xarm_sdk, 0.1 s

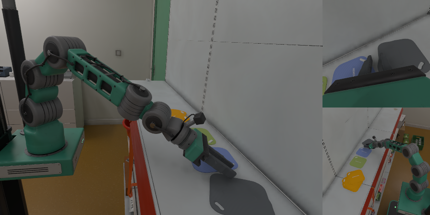R 680 -388 1073, 80 -30 -53, -35 -94 0, 30. Camera 368 -813 1417, 21 92 -33, 98 -20 6
arm.set_servo_cartesian([679.9, -388.2, 1073.1, 179.9, -58.3, -20.3])
arm.set_gripper_position(235)

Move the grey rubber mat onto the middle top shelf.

arm.set_servo_cartesian([677.2, -388.8, 1083.0, 180.0, -58.2, -20.4])
arm.set_gripper_position(313)
